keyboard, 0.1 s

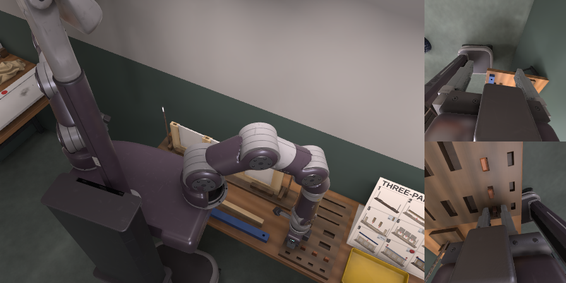R 279 1233 505, 0 100 -1, -49 -1 -87, 26. L -492 1072 890, 0 100 -1, 49 1 87, 94. Base. Camera 1276, -1 78 62, 100 2 0

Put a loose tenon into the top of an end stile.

R> r1 x26
